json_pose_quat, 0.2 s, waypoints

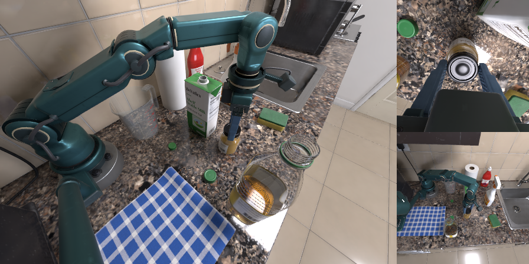R 320 -249 1007, 1 -1 -100, 88 47 0, 49. Camera 58 -350 1311, 48 42 -77, 66 -75 0
{"arm": {"position": [0.320, -0.249, 1.007], "rotation": [0.008, 0.514, 0.858, -0.002], "gripper": 0.049}}

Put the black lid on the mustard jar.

{"arm": {"position": [0.320, -0.249, 1.002], "rotation": [0.007, 0.514, 0.858, -0.001], "gripper": 0.039}}
